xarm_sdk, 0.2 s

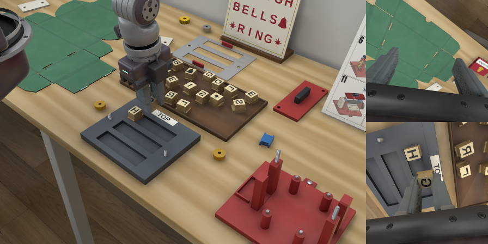R 331 -297 871, 7 -4 -100, 89 -45 8, 23. L 458 198 1052, 0 0 -100, 0 100 0, 94. Base. Camera -277 -563 1396, 71 23 -66, 30 -95 -1
right.set_servo_cartesian([330.7, -297.0, 871.2, 175.4, 0.1, 63.0])
right.set_gripper_position(207)
left.set_servo_cartesian([458.4, 198.4, 1052.0, 179.9, -0.2, 180.0])
left.set_gripper_position(850)
base.move(0.0, 0.0, 0.0)

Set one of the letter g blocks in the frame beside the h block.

right.set_servo_cartesian([324.4, -279.6, 863.4, 173.5, -0.3, 65.7])
right.set_gripper_position(0)
left.set_servo_cartesian([458.3, 198.8, 1052.1, 179.9, -0.1, 180.0])
base.move(-0.1, 0.0, 0.0)
